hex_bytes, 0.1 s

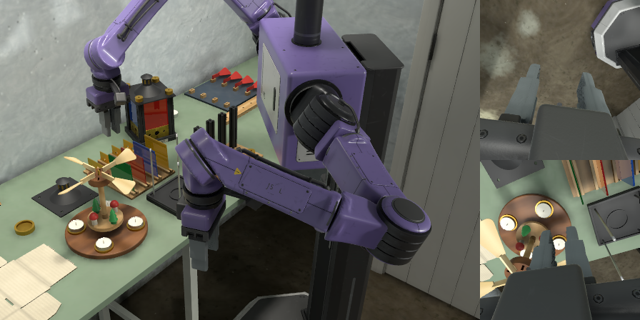R -315 749 1267, -4 100 3, 75 1 66, 16. L -50 716 775, 0 100 0, 29 0 96, 46. Base. Camera 986, 1 55 83, 100 -2 0

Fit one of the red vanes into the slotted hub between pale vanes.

8B492181E7F77F5897D3E800800800800800800833800800800
